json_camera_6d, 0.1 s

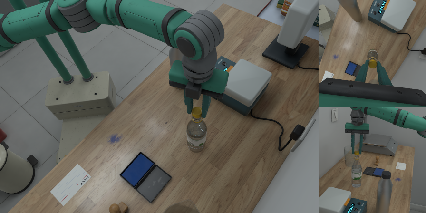R 105 11 713, 11 53 84, 92 27 -29, 30. Camera 862, -11 -53 -84
{"arm": {"position": [0.105, 0.011, 0.713], "rotation": [0.377, -0.807, 0.455, 0.919, 0.267, -0.289], "gripper": 0.030}}

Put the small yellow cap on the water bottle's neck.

{"arm": {"position": [0.107, 0.016, 0.726], "rotation": [0.377, -0.806, 0.456, 0.919, 0.267, -0.290], "gripper": 0.000}}
